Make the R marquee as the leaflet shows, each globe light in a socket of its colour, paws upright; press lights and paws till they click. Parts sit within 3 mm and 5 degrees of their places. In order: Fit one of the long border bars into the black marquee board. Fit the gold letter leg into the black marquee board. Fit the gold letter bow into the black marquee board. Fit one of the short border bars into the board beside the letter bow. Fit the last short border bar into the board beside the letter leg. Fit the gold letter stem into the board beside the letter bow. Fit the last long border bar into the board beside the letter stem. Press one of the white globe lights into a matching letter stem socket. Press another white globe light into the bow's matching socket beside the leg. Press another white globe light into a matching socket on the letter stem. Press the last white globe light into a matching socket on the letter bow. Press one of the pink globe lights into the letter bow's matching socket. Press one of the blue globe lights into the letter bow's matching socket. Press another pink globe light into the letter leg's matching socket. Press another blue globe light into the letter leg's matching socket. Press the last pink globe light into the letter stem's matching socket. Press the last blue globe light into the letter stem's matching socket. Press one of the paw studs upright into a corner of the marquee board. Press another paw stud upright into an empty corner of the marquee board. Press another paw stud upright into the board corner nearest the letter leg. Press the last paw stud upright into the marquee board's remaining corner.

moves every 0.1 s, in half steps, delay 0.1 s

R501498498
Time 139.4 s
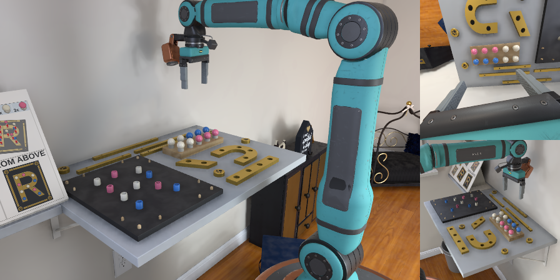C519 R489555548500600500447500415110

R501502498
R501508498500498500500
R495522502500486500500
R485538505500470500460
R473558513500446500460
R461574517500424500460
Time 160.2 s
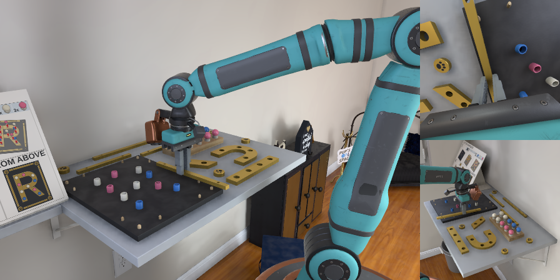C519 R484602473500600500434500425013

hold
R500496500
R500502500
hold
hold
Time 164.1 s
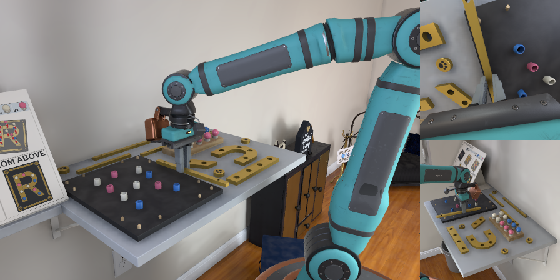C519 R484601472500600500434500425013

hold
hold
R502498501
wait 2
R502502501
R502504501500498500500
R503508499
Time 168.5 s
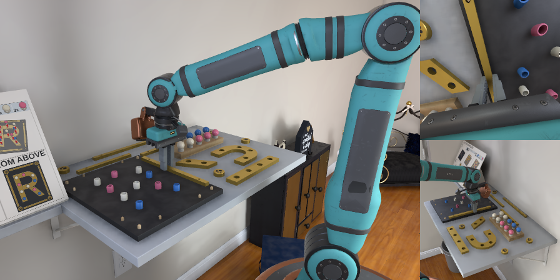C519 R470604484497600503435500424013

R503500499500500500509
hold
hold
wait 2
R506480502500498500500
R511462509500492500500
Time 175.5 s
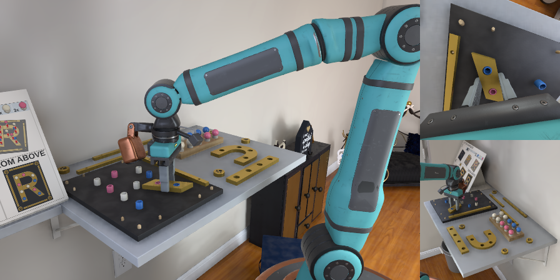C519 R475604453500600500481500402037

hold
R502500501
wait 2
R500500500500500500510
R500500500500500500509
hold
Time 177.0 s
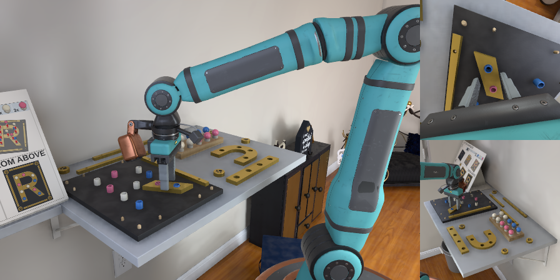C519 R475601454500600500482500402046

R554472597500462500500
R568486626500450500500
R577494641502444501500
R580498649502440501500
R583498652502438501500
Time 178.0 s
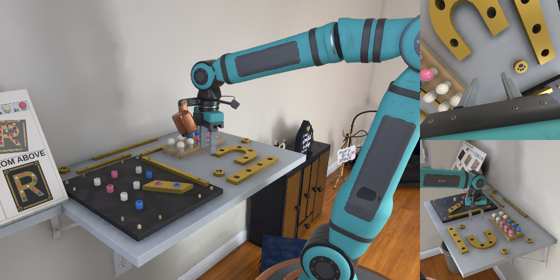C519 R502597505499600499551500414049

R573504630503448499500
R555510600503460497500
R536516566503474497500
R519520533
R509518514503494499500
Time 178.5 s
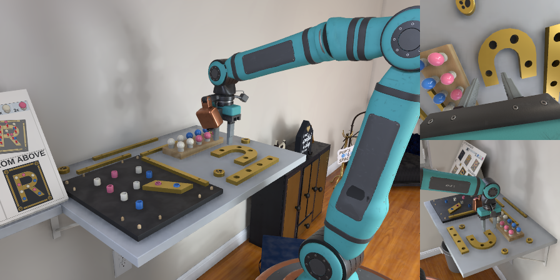C519 R514599526500600499574500433049

R505512504
hold
hold
hold
hold
R500510500
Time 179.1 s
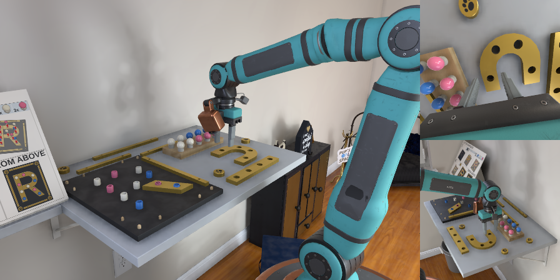C519 R515601528500600500575500434049

R500524500
R500534500
R501534498
R501526498
R501518498
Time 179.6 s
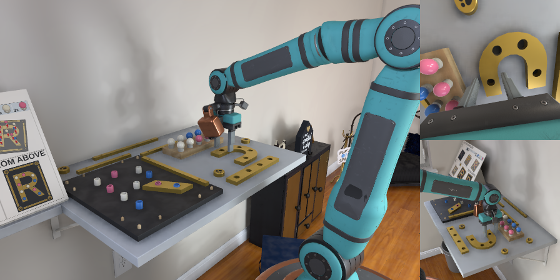C519 R514606528500600500575500434049

hold
hold
hold
R503500499500500500460
R503500499500500500460
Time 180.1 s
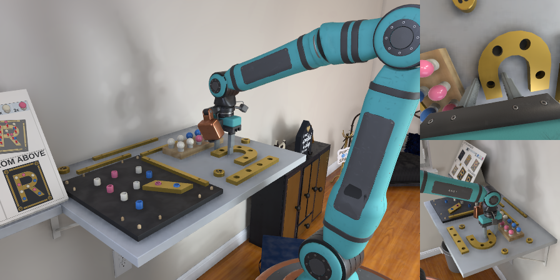C519 R514608528500600500575500434049

R503500499500500500460
R501498498500500500490
R500498500500500500490
R500498500500500500490
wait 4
R498482495
R491464490
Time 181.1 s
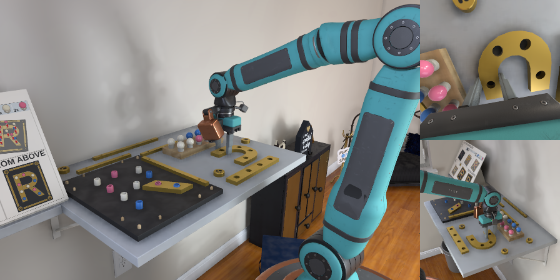C519 R514608528500600500575500434037

R466440473
R437428453
R405436432
R384456414
R369476402
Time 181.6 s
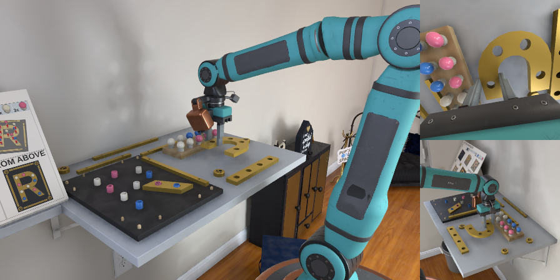C519 R504598520500600501575500434037

R362488399
R361496397
R361498397
R361500397
R361498397
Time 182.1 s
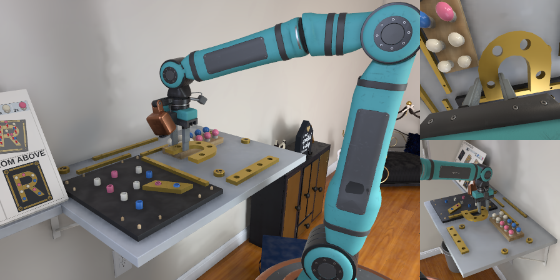C519 R476596501501600501575500434037

R360498398
R362500399
R365500401
R374502406
R401504426
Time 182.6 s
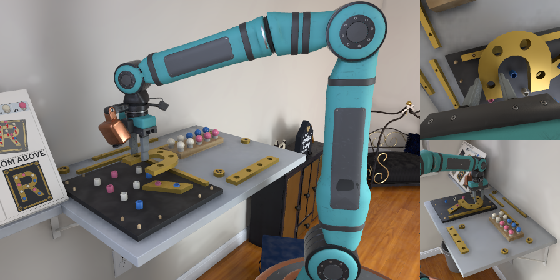C519 R449596481501600501575500434037

R430506448
R462506472
R484506487
R495504496
hold
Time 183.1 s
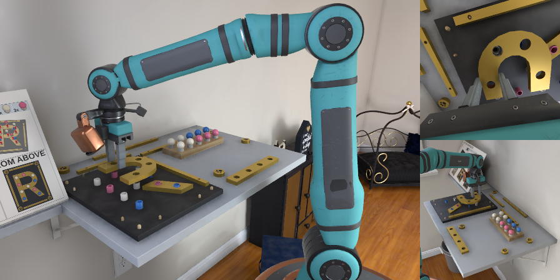C519 R437597472500600500575500434037

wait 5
R504496501
hold
hold
R502504501
R502512501
R502516501
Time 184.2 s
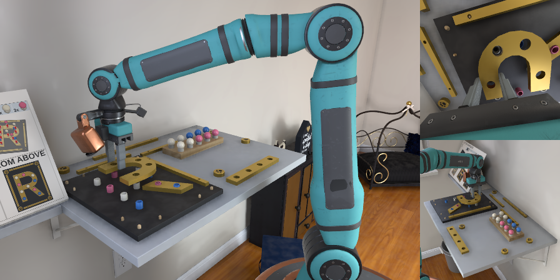C519 R437598472500600500575500434037

R502516501
R502514501
R504516501
R504516501
R504514501
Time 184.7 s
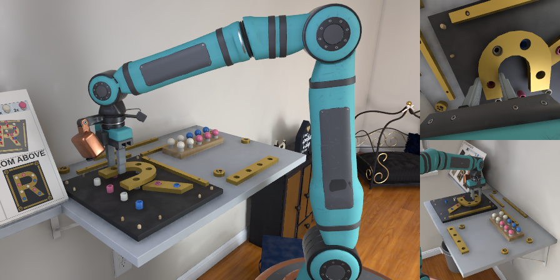C519 R437601472500600500575500434037

R502512501
R502508501
hold
hold
hold
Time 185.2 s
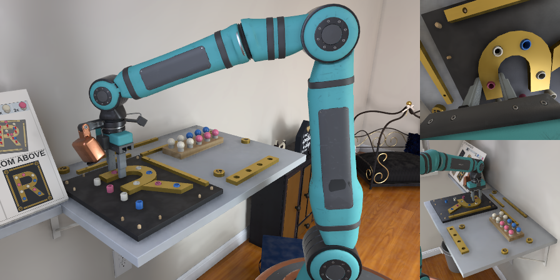C519 R437604472500600500575500434037

R502500501500500500510
R502500501500500500509
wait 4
R503496499
hold
hold
hold
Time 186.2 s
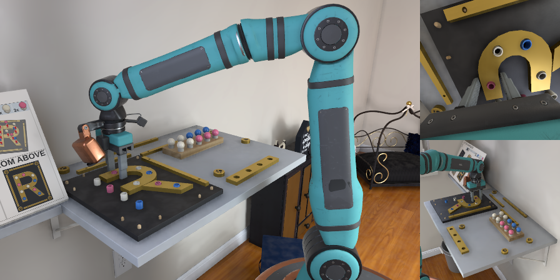C519 R437605472500600500575500434046

R502486501
R500472504
R494456521
R482448545
R465456581
R451472612500500500478
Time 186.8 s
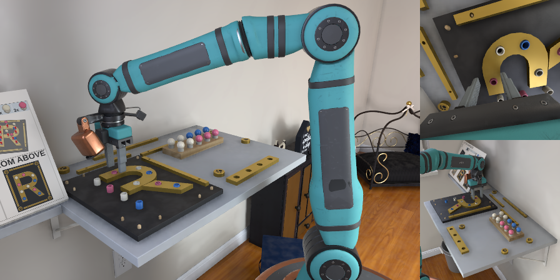C519 R436599475500600500575500434046

R443488632
R442500634
R454512609
R469522578
R483528543
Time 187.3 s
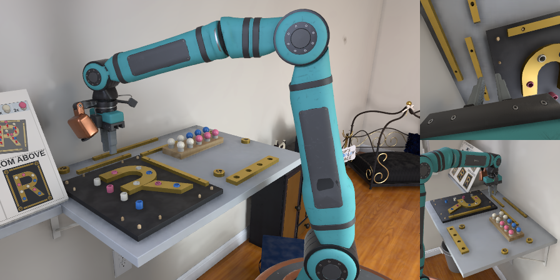C519 R425597498500600499575499434024

R494526519
hold
hold
hold
hold
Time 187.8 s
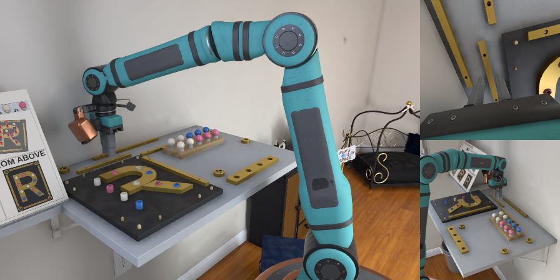C519 R423602503500600500575500434024

R500510500
R500524500
R500532500
R502532501
R502524501
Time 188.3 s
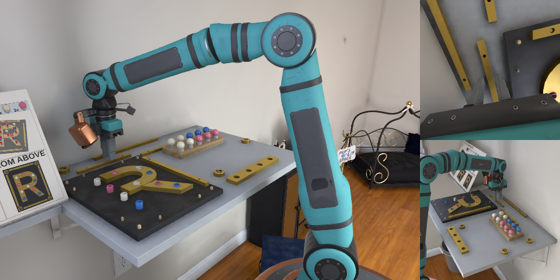C519 R423605503500600500575500434024

R502516501
hold
R503502499
hold
R503498499500502500476
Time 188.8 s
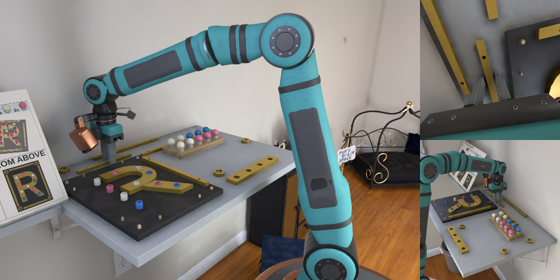C519 R423608503500600500575500434024

hold
hold
hold
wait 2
R502484501
R503468497
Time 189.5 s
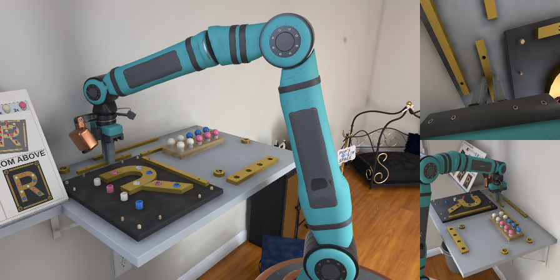C519 R423608503500600500575500434013

R508448480
R513438456499498502500
R522446425
R525464405
R524486415
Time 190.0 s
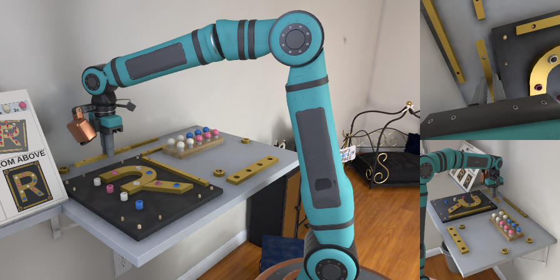C519 R424599496500600500575500434013

R518498438
R511506468
R505506487
hold
hold
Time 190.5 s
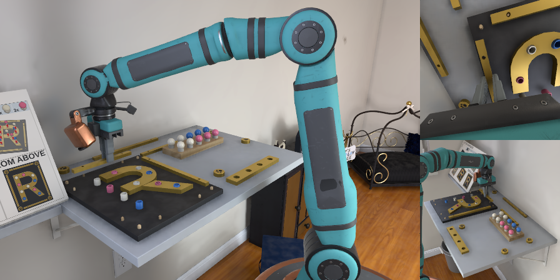C519 R427600486500600500575500434013

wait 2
R503504499
R503512499500498500500
R503516499
R502514501
R502512501500500500500
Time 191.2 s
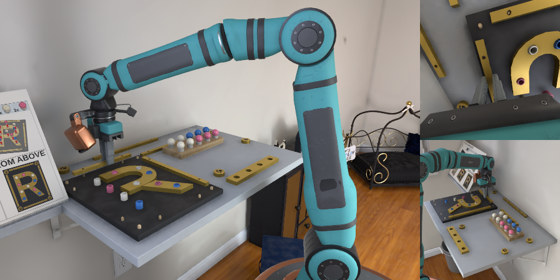C519 R427602486500600500576500435013

R502510501
R502510501
R503508499
hold
hold
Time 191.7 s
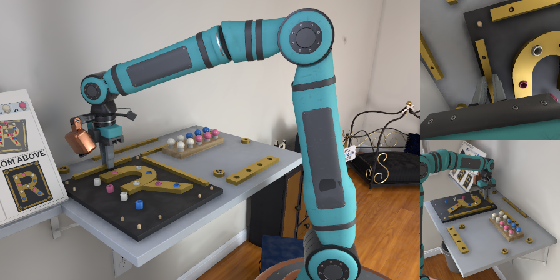C519 R427604486500600500576500435013

R502500501
hold
hold
R502500501500500500510
R502500501500500500509
hold
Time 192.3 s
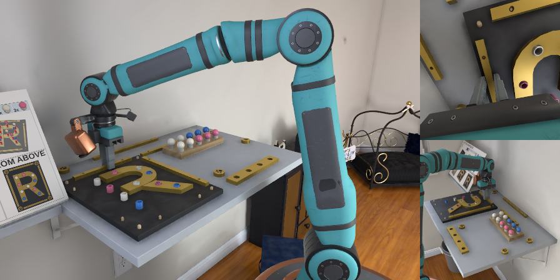C519 R427605486500600500576500435023

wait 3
R504486501
R508476507
R522462526
R537456552499500502503
R561460585
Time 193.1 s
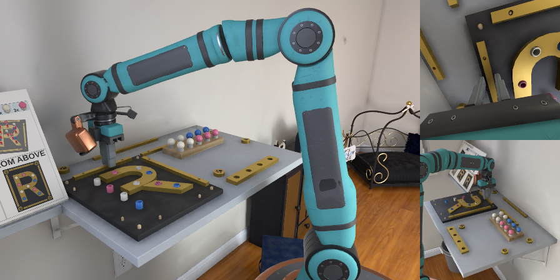C519 R428602487500600500576500435022

R579472614
R592486632
R597494638
R600498642
R600498642
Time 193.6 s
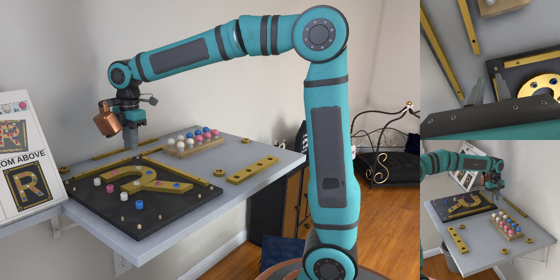C519 R442597508499600499576500435025

R598498636
R591502627
R572510600
R550518570
R527522539
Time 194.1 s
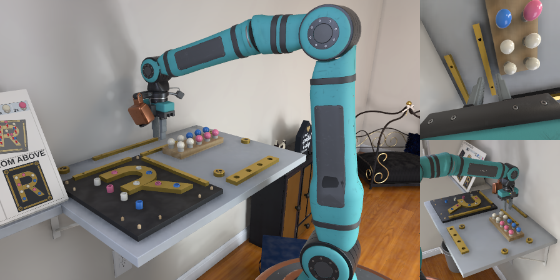C519 R460598534499600499576500435025

R512520518
R504514506
R503506499
hold
hold
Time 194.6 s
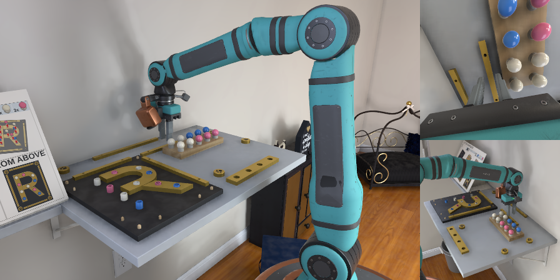C519 R463602539499600500576500435025

hold
hold
hold
hold
R499498497
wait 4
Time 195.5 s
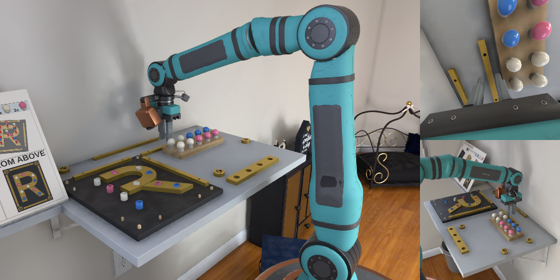C519 R463602539500600500576500435025

R501510498
R501522498500502500500
R501532498
R501532498
R501524498
R503516499
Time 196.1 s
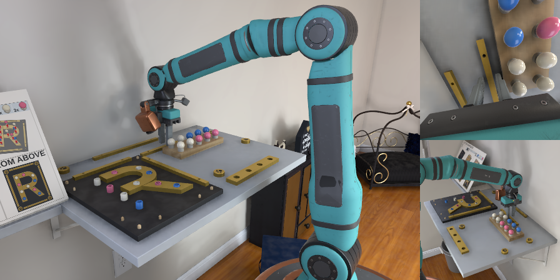C519 R463606539500600500575500434025

hold
hold
hold
R501498498500500500475
hold
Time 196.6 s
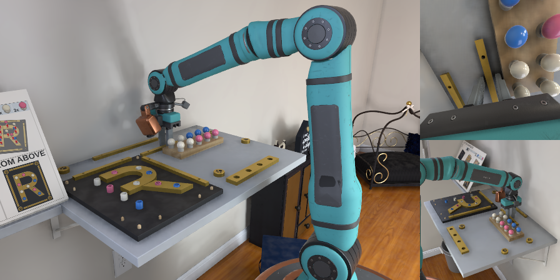C519 R463608539500600500575500434025

hold
hold
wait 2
R502480501
R501460498
R502430494
